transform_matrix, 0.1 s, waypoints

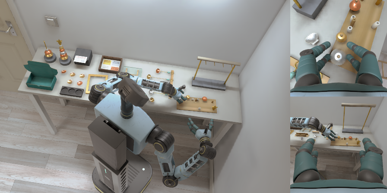R 332 -331 272, 76 56 -34, 59 -81 0, 112, tips 19 -66 131, 19 66 131, -19 66 131, -19 -66 131. L 566 -103 38, 54 -37 -76, -57 -82 0, 38, tips 19 27 131, 19 -27 131, -19 -29 131, -19 29 131. Base. Camera -450 -412 1608, 46 28 -85, 61 -79 6
right matrix: 0.273 0.591 0.759 0.332 0.198 -0.807 0.557 -0.331 0.941 -0.001 -0.338 0.272; gripper: 0.112; thumb: 0.019 -0.066 0.131; index: 0.019 0.066 0.131; middle: -0.019 0.066 0.131; ring: -0.019 -0.066 0.131
left matrix: 0.625 -0.567 0.537 0.566 -0.429 -0.824 -0.371 -0.103 0.652 0.001 -0.758 0.038; gripper: 0.038; thumb: 0.019 0.027 0.131; index: 0.019 -0.027 0.131; middle: -0.019 -0.029 0.131; ring: -0.019 0.029 0.131
base: 0.000 0.000 0.000

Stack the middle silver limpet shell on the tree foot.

right matrix: 0.272 0.591 0.759 0.332 0.199 -0.807 0.556 -0.331 0.941 0.000 -0.337 0.272
left matrix: 0.620 -0.577 0.532 0.566 -0.437 -0.817 -0.377 -0.103 0.651 0.001 -0.759 0.038; thumb: 0.019 0.027 0.132; index: 0.019 -0.028 0.131; middle: -0.019 -0.026 0.131; ring: -0.019 0.026 0.131
base: 0.000 0.001 0.000
